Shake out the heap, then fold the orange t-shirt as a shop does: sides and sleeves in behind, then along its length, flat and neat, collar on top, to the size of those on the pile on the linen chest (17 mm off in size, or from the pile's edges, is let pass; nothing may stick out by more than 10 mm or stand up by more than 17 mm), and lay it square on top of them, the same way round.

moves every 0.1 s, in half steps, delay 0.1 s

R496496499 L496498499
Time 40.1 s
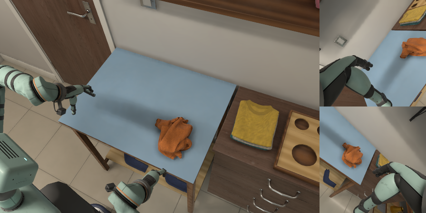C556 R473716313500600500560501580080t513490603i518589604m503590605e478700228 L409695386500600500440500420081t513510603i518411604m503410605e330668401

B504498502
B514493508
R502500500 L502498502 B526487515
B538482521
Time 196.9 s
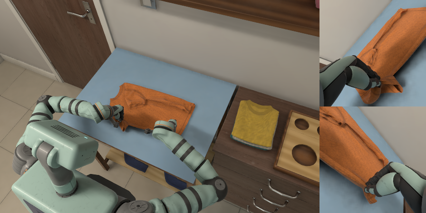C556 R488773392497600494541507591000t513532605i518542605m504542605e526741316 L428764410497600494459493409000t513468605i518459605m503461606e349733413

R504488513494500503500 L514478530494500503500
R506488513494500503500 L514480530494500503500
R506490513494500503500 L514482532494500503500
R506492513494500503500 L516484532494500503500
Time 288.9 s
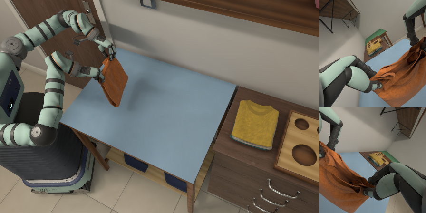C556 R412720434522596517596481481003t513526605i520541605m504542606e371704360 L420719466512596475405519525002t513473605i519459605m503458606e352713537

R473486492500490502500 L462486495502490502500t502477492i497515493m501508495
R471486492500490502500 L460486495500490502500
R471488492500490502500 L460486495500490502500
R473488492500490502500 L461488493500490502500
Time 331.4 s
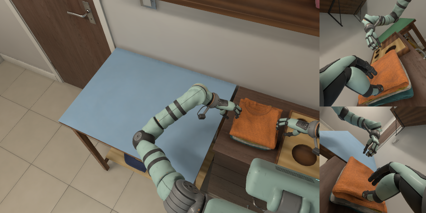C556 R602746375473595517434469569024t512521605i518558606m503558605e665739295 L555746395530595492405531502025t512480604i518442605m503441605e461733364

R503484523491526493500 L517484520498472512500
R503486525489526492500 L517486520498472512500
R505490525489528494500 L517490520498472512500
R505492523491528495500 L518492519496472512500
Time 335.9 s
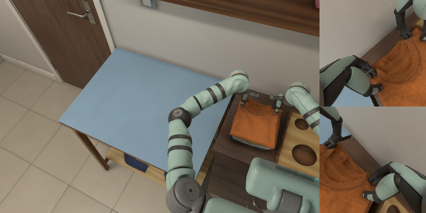C556 R607761408478595478532529590024t512521605i518558606m503558605e632720325 L573762419500595467456471415018t513474603i517446604m503442605e498719376

Lt500499500i500501500
Lm500501500
Lt499503501
Lt499503501i500499501
Rt500504500i500497500m501498500 Lt500502501
R500498498t500507500i500494500m500494500 L500496498502502500500t501490497i500507498m500504499
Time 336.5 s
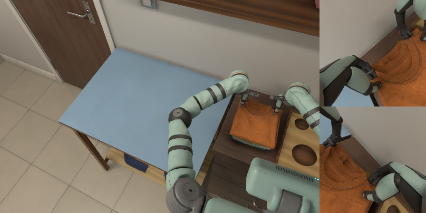C556 R607761408478595478532529590024t512521605i518558606m503558605e632720325 L573762419500595467456471415015t513473603i518447605m503444605e498719376

R502498502504500499500i500494500 L500496500504502499500t503477491i499516494m500509497
R502498502t500506500i500494500m500494500 L502498500506500497500t504469484i499521490m501512495
R502498502504500499500t500506500i500494500m500494500 L502498500t503477487
R504498503506500499500t500505500i500494500m500494500 L502498502504500499500i499516492m500506498
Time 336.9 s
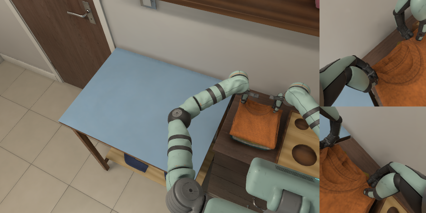C556 R607762409478595480532527591010t513528605i518551606m503551606e632720325 L573762420501596470455474415000t513458598i518455603m504454601e497720376

R504498503506500499500t500506500i500493500m500494500 L502498502506500497500t504484490
R504498503506500499500t500506499i500493499m500494499 L502498500506500497500t500513506i499494503m499494504
R502498500504500499500t500506499i500492498m500494499 Lt500509506i499497503m500499504
Rt500506500m500494500 L500496498502500500500t500507505i499499502
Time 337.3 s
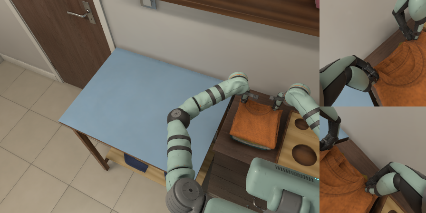C556 R608762411479596484532523592000t513534605i518543606m503544605e632720325 L574762421502597474455478414000t512461601i519453604m503452604e497720376

Rm500495500 Lt500501503i499503501m500504501
Rt501506499i500498499m500499500 Lt500498501i500505500m500505500
Rt502520493i498487495m501493497 Lt501496500i500506499m500506499
R501496496t504533484i496478489m501489494 Lt501494500i500506499m500506500
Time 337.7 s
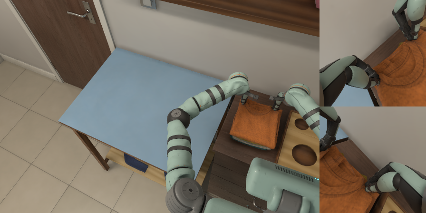C556 R608762411480597484532522592000t512537605i518543606m503540606e632720325 L574762421502597474455478414000t512464605i518456606m503457606e497720376

R501492496t506539477i495473484m501486492 L500494498i500506499m500506500
R501490496 L500490498t501493498i499504498m500502499
R501488496 L501486496t502478492i498514494m501508496
R501486496502500500500 L500486498t505465482i496521489m502512493
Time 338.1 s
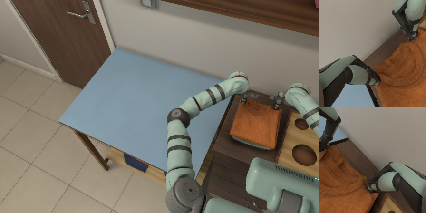C556 R608761411480597484532522592000t511541604i518538604m504538605e632720325 L574761421502597475455478414000t511464605i517459605m503460606e497720376

R501484496 L500486498t508459476i497525485m502515492
R501484496 L500486498502500498500
R501486496 L500486498t508463477
R501490496502500498500 L500488498m502514491
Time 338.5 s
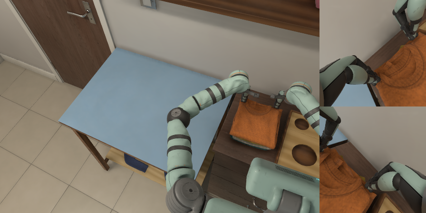C556 R608758411480597485532522592000t511541604i518538604m504538605e633719325 L574758422503597475454479413000t511459604i518462604m503461606e497719376

R501492496t501497500i500504501m499504500 Lt502501500i500496501m501498499
Rt500496500 Lt502504500m500497499
Ri501503501 L501496496m500498499
Rt500503498i500496499m500499500 Lt503491496i499507497m500504497
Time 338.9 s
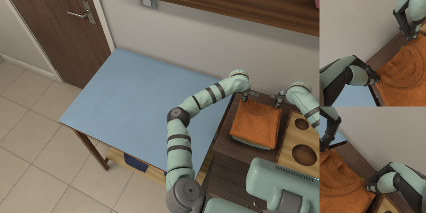C556 R608758411480597485532520592000t511538604i519543606m503542605e633718325 L574758422503597475454479413000t511461604i518458605m503458606e497719376

Rt500502498i500497499m500499500 Lt503483492i498512495m501507497
Rt500501499m500500501 Lt503485493i499510496m501506497
Rt500498500i499500500m500501500 Lt501497498i500502499m500503499
Rt500500499i500501500 Lt500506501i499495502m500499500
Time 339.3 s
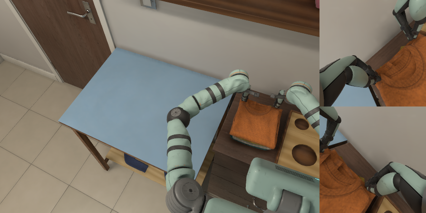C556 R608758411480597485533520592000t511537603i519541605m503541605e633718325 L574758422503597475454479413000t512458603i521462604m503458605e497719376

hold
Rt500502499i501499500 Lt500503501i499498501m500499500
Lt500501500m500501500
hold
Li501500500
hold
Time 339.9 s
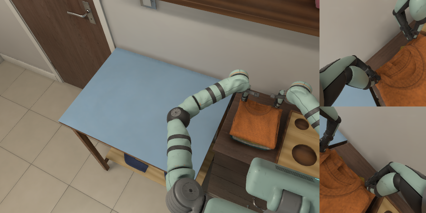C556 R608758411480597485533520592000t511538603i520541605m503542605e633718325 L574758422503597475454479413000t511460602i520460605m503457606e497719376

Li501499500
Rm500499500 Lt500501500
hold
Rm499500500 Lm499501500
R499496492502500500500t499498501i500502501m499503501 L499496496502498498500t499505500i501496501m499497500
R497496490504500499500t499490501i500509501m499510501 L497496494504498499500t499513501i501490502m499490501
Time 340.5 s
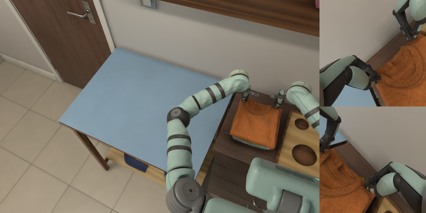C556 R608758411480597486533520592000t511538603i520541605m502541605e634719324 L574758422503597476455480413000t511460602i520459605m502458606e496719376

R497496490506500499500t499484501i500515501m500513501 L497496492506500499500t499518501i501484502m499487501
R498496488506500499500t500485501i500515501m500513500 L499496494506500497500t500515501i500486501m500488500
R498496488506500499500t501491500i500512500m501508500 L499496494504500497500t501509501i499492500m501493500
R497496490506500499500i499504499 L497496494504500497500m502497499
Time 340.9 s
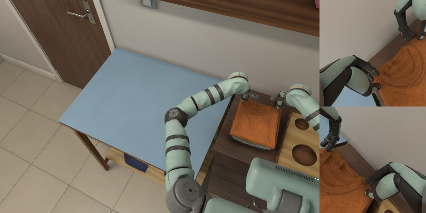C556 R608758410481598489533516593016t510525604i520553607m502554606e637720323 L574758421505598479455484412017t510476603i521445607m501446606e494719376

R497496492504500499500t501499500 L497494494506500497500i498499499
R497496490504500499500i499499499 L497494494506500497500t501500500i499500499
R497496490506500497500i499500499m501500499 L497496494504500497500i499500499
R497496490506502499500t501501500i499500499m501499499 L499496494504500499500
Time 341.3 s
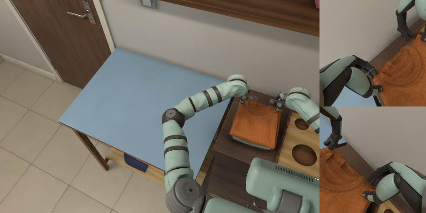C556 R607758408483598494533512594023t511521604i519557606m503557606e640721321 L573757420508598484454489412024t511479604i519443606m503443606e491720376

R499498492504502499500 L499500494504500499500t501499501i499501500
R501504496 L501504496
R500508498 L500508498
R500510498 L500510498502500500500t501499500
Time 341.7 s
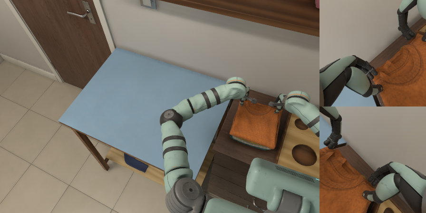C556 R607759408484599497534509594022t512522604i518557605m504557605e641722321 L573758420509599486454491411023t512479605i518443606m503443606e490721376

R501510496502498500500 L500510498
R501510496 L501510496
R501508496502500500500 L501508496500500498500
R501506496t501502500i500499500m500499500 L501506496
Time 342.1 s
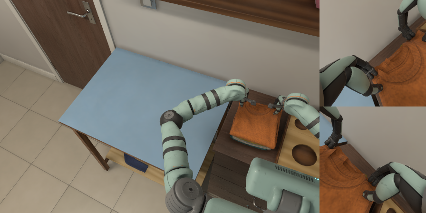C556 R607762408484599497533508594022t512522604i518557605m504557605e642724320 L573762420509599487454492411022t513478604i518444606m503443606e489722375

Rt501506499i499497499m500498499 L498502498502500500500
Rt501509498i499495499m500497499
R500498498t501507498
Rt500503500i500498500
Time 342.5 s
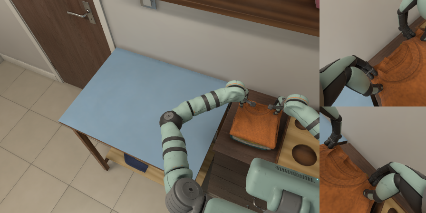C556 R607762407484599498534508594016t513526603i517554604m504555604e642724320 L573762420509599488454493411022t513478604i518444606m503443606e489723375

Rt500499500
Rt500498501i500501501
Rt500498501m500500501
Rt500498501i500502501
Rt500501500i500499500m500499500 Lt500498500i500503500m500503500
R499498496t501512496i500491497m500495498 L499498496t500495500i500506500m500506500
Rt502524490i500483493m500490496 L499498492i500506500
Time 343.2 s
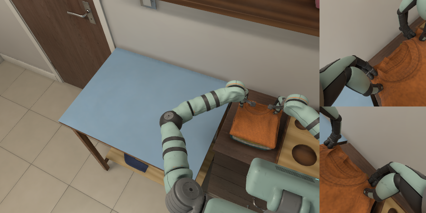C556 R607762408484599498534508594013t513528604i517553605m504553605e642724320 L573762420509599487454493411020t513477604i518445606m503444606e489723375

R501498494t504530484i499480490m500488495 L497498492498500500500t500495500i500506500m500506500
R501498494498500500500 L497500492t500495500i500507500m500506500
Rt503525486i498483492m501492497 L497500492498502502500t500495500i500507500m500506500
R501498496t503525486 L497498492t500495500i500507499m500506499
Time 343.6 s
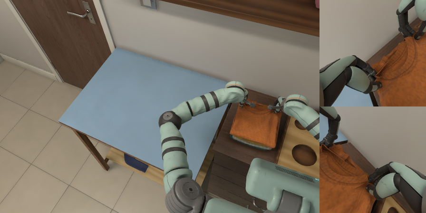C556 R607763407484599497533508594000t513536601i520546603m503547602e642724320 L572763418509599486454492411007t513472605i518452606m503452606e488723375

R501498496i497483492m501492497 Lt500495500i500508498m500507499
Rt505525485i499481491m500491497 Lt500494500i500508498
Rt506526485 Lt500493499m500506499
Ri499480490m500490496 Lt500492499m500506499
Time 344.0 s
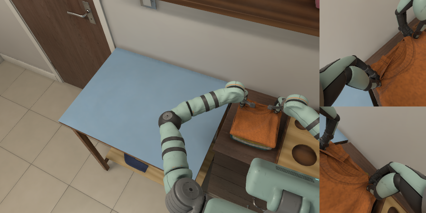C556 R607763407484599497533508594000t512536601i518546604m503546603e642724320 L572762418508599486454491412000t513469605i519458605m503457606e488723375

Rt505527484 Lt500492499i499503499
Rt505528484i498480490m501490495 Lt500492499
Lt501485494i498509496m502507496
Ri498479489 Lt503471486i497518491m502512494
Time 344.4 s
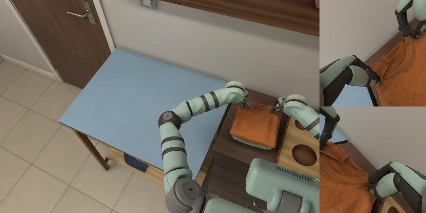C556 R607763407484599497533508594000t512536602i518546604m502545604e642724320 L572762418508599486454491412000t513465606i518460605m503459607e488723375

Rt506529483m502490495 Lt505460476i495525484m502516490
Rm502489495
Lt507465479
Rt505529482i497479489 Li496521486
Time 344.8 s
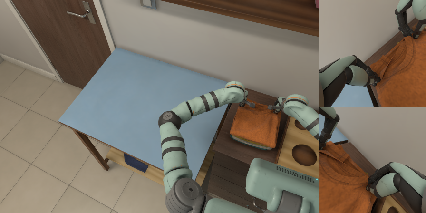C556 R607763407484599497533508594000t512537602i519545604m505546605e642724320 L572763418508599486454491412000t511459604i518463604m504463605e488723375

hold
Rm499488494
hold
hold
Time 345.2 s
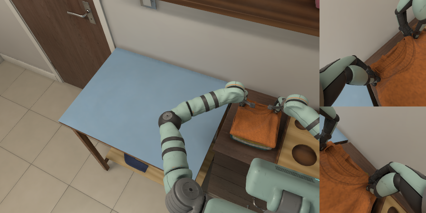C556 R607763407484599497533508594000t512537603i519545604m502545605e642724320 L572763418508599486454491412000t511458604i518462604m504463605e488723375

Rt506530482i497478488m503489494
hold
hold
hold
hold
Rm503488494
hold
hold
Rt506531481
Ri497478488
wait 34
L500496498
L500492498t505474484i497516490m501507494
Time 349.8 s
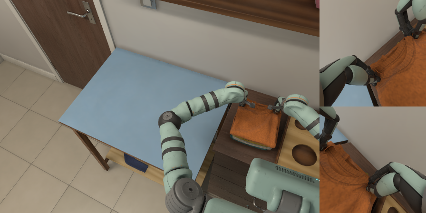C556 R607762407484599497533508594000t512536603i518544605m501544605e642724320 L572763418508599486454491412000t512458604i518462604m504463605e488723375

L500488498t503496496i499501498m500491501
L500486498t502514501i500484502m499481502
L500484498t501524502i500483502m500483501
L503484496498498502500i501484501
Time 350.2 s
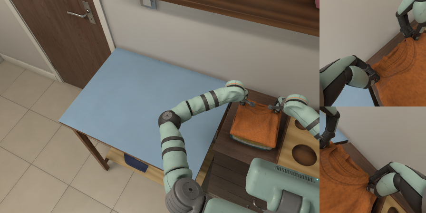C556 R607763407484599497533508594000t512536603i518544605m501544605e642724320 L572760418508599486454491412004t512467604i518451605m503448606e488721375

L503486496i500489500m501492499
L500490498498502500500
L500492500i499497500
L504492501498502498500m500499500
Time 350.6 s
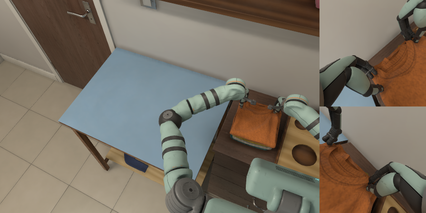C556 R607762407484599497533508594000t512536603i518544605m501544605e642724320 L572759418508598484453490412027t512481605i518441605m504441605e489720376

L506492501496502497500
L508494503496502497500
L510494503498504498500
L512494504498504498500
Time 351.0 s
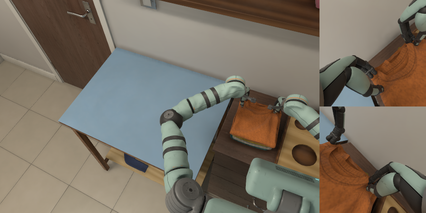C556 R607763407484599497533508594000t512536603i518544605m501544605e642724320 L574758419509598481451488413028t512481605i518440605m504440605e490720376

L514494504496502497500
L513494506496502499500
L513496506498502500500
L514496504498502498500
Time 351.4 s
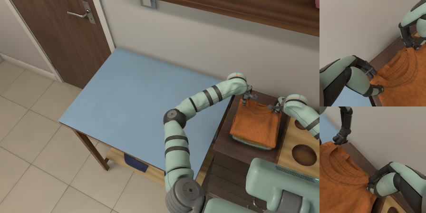C556 R607762407484599497533508594000t512536603i518544605m501544605e642724320 L576757420510597479450486415028t512481605i518440605m504440605e493720376

L512496504498502498500
L508498503
hold
L500496498
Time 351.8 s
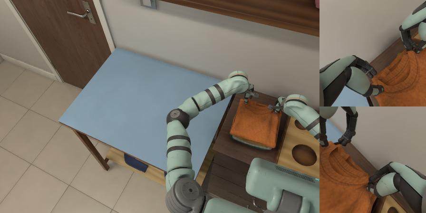C556 R607763407484599497533508594000t512536603i518544605m501544605e642724320 L578757422511597477449486415028t512481605i518440605m504440605e496721376

hold
L500496498
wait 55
L500500498
L500506498
L501510496
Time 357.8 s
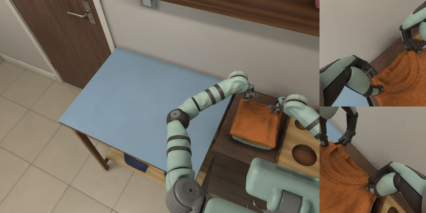C556 R607762407484599497533508594000t512536603i518544605m501544605e642724320 L578758422511597478449486415028t512481605i518440605m504440605e496721376

L501510496500502500500
L500510498
L500510498
L501508496
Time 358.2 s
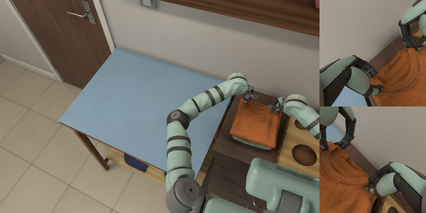C556 R607763407484599497533508594000t512536603i518544605m501544605e642724320 L578761422511597477448486416028t512481605i518440605m504440605e496723376

L501506496
hold
L500500498
hold
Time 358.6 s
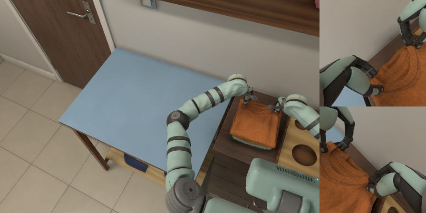C556 R607762407484599497533508594000t512536603i518544605m501544605e642724320 L578762422511597478448486416028t512481605i518440605m504440605e496724376

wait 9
Lm499500501
hold
hold
hold
hold
hold
L499498494t500494500i500504500m501505500
L497500492t500493500i500505500m501506500
L495500491t500493500i500505500m500506500
L495500491t500493500i500505500m500506500
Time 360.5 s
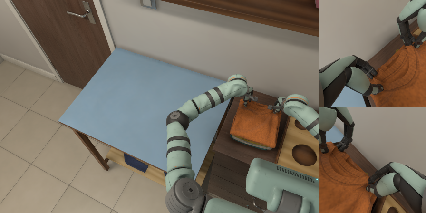C556 R607763407484599497533508594000t512536603i518544605m501544605e642724320 L578762421511597478448486416021t512478605i518443605m504444606e496724376

L495500491t500493500i500505500m500506500
L495498491t500493500i500505500m500506500
L497498494t500493499i500506500m500506499
L499498494t500492499i500506500m500506499
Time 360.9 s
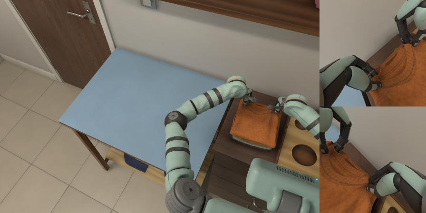C556 R607762407484599497533508594000t512536603i518544605m501544605e642724320 L577763420511597478448486416009t513471605i518449606m504450606e494724376

Lt500492499i500506499m500506499
Li500507499m500506499
Lt500498499i500508499m500502499
hold
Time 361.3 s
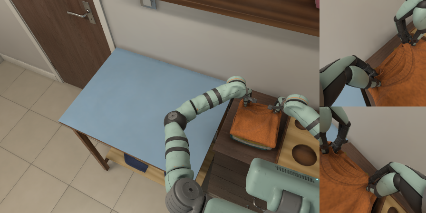C556 R607762407484599497533508594000t512536603i518544605m501544605e642724320 L577762419511597478448486416003t513468606i518453606m503453607e493724376

Lt501480493i499511495m500507496
Lt503466485i498518490m501512494
Lt505457476i497524485m501515492
hold
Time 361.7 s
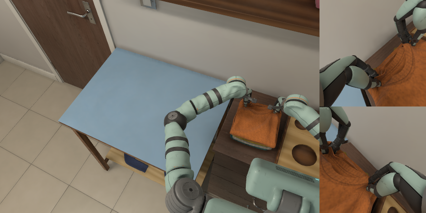C556 R607762407484599497533508594000t512536603i518544605m501544605e642724320 L577763419511597477448486416001t513467606i518453606m504454606e493724376

hold
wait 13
R500496498 L500494498
R502494498 L500492498
R502490498 L502490498
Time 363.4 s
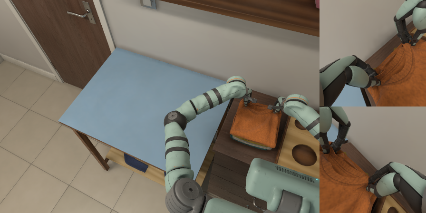C556 R607762407484599497533509594000t512536603i518544605m501543605e642724320 L577762419511597477448486416000t513466606i518453606m505454606e493723376

R502486500 L502486498
R500486500 L502486498
R500486498 L502486500
R500488498 L502486498
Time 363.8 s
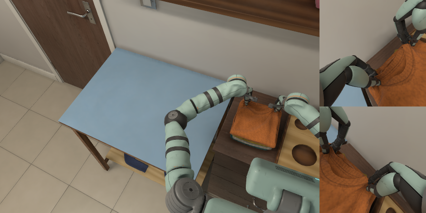C556 R607761407484599497533509594000t512537603i518544605m501543605e641723320 L577760419511597478448486416000t513466606i518453606m505454606e494723376

R500490498498500500500 L500488498
R500492498
L500496498
hold
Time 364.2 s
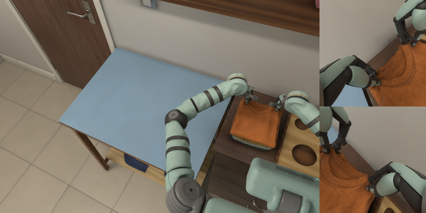C556 R607759408484599496533509594000t512537603i518544605m501543605e641722321 L577759420511597477448486416000t513466606i518453606m505454606e494722376

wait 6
R502496498 L502496498
R504494501502500500500 L502494500
R504494503 L504494503
R505494505 L505494505
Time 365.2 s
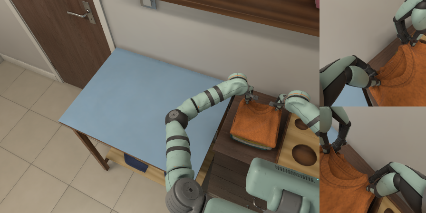C556 R608759408484599496533509594000t512537603i518544605m501543605e641722321 L578758420511597477448486416000t513466606i518453606m505454606e495722376

R505494505 L505494505
R505496505 L503496504
R503496504 L506498503502498500500
R504498503502500498500 L506498503
